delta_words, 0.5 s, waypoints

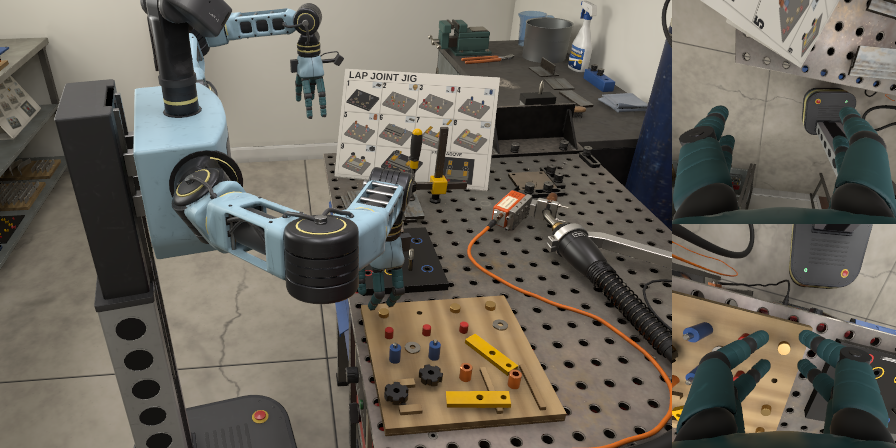R 68 702 881, -8 100 -2, -35 0 94, 30, tips 19 -23 131, 19 23 131, -19 23 131, -19 -24 131. L -74 570 1525, 0 100 0, 27 0 -96, 112, tips 19 66 131, 19 -66 131, -19 -66 131, -19 66 131. Base. Camera 777, -1 53 85, 100 1 0

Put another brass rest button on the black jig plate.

R left 2 down 22 ccw 1i500500500m500500500r500500500 L left 1 tipaway 0 B500500500
